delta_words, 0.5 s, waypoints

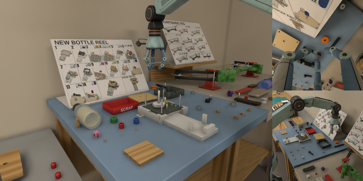R 92 114 891, 0 100 1, 82 0 57, 42, tips 0 -28 147, 25 14 147, -25 14 147. Base. Camera 243, 0 26 97, 100 1 0

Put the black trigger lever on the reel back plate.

R right 7 down 3 away 15 ccw 48 tipright 1 close 10t500505500i496498500m505498500 B500500500
